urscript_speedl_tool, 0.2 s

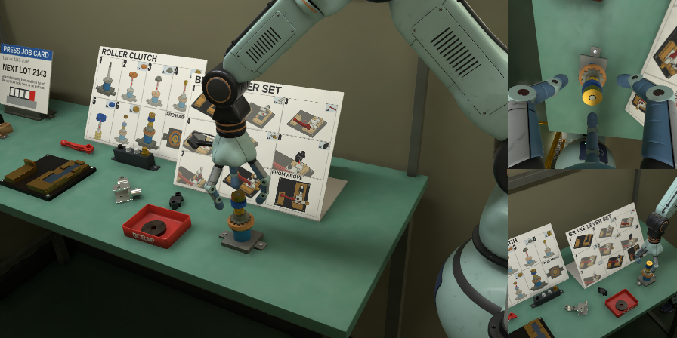R -74 589 903, 0 100 0, 78 0 63, 80, tips 0 -48 146, 41 24 146, -42 24 146. Base. Camera 714, -3 50 86, 100 7 0

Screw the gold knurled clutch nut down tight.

speedl(in_tool([0.000, 0.000, -0.022, 0.00, 0.00, 0.00]), a=5)
rq_move(110)
set_thumb([0.000, 0.000, 0.000])
set_index([0.000, 0.000, 0.000])
set_middle([0.000, 0.000, 0.000])
set_base([0.000, 0.000, 0.00])
